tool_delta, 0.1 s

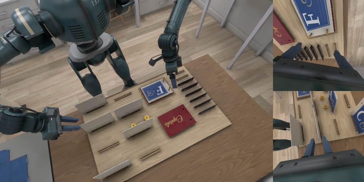R -295 567 181, 53 82 20, 42 -6 -90, 26. L 143 621 429, 24 95 -18, 12 16 98, 110. Base. Camera 700, -7 86 50, 100 8 0

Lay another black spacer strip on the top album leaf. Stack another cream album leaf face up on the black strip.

L475513506515485535500 B500500500
